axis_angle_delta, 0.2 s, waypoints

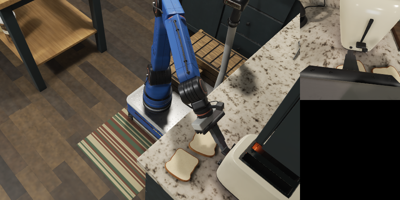R 589 576 39, 0 72 -69, 100 1 0, 0. Camera 1156 701 1042, -42 -40 -81, -71 70 2

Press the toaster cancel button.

position: 0.1 0.8 0.0; rotation: 0.26 0.52 -0.81 0.6
